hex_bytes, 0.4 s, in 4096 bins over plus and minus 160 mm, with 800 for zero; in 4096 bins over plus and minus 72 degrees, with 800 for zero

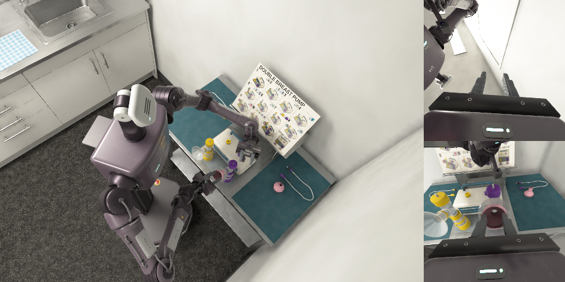R 120 1350 466, 66 50 55, 64 0 -77, 34. L 238 1177 485, -25 -57 -78, 95 1 -31, 37. Base. Camera 1553, 6 90 44, 100 -7 0

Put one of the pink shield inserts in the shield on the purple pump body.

8038058A9800800800AAB80780480C800800800AA3800800800
